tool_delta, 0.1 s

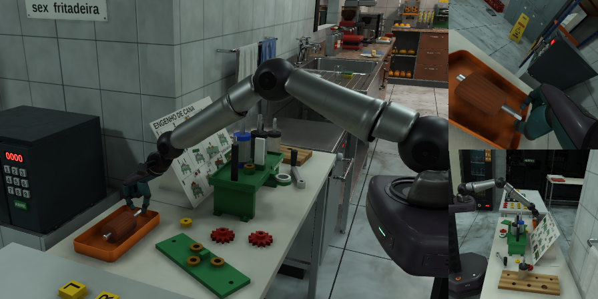R -248 592 1118, 1 100 0, -91 1 41, 14, tips 16 26 124, 16 65 125, 6 45 65, -10 42 58, -22 41 52. Base. Camera 1380, 0 34 94, 100 -1 0

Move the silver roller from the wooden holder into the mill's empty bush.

R500500487500500500501t499499500i500503500m500499506r500499506l501497504 B500500500
